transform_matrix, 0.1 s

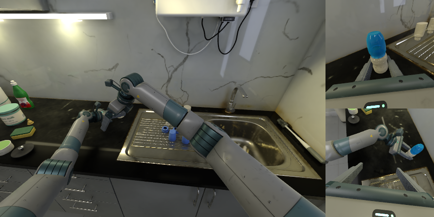R 661 310 171, 17 51 -84, 95 -32 0, 128. L 918 392 28, 81 -46 -38, -49 -87 0, 50. Camera 146 12 599, 83 9 -55, 10 -99 0
right matrix: 0.271 0.947 0.174 0.661 0.795 -0.322 0.514 0.310 0.542 -0.001 -0.840 0.171; gripper: 0.128
left matrix: 0.329 -0.493 0.805 0.918 -0.182 -0.870 -0.459 0.392 0.927 0.005 -0.375 0.028; gripper: 0.050

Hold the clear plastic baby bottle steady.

left matrix: 0.328 -0.494 0.805 0.915 -0.182 -0.869 -0.460 0.392 0.927 0.004 -0.375 0.034; gripper: 0.040
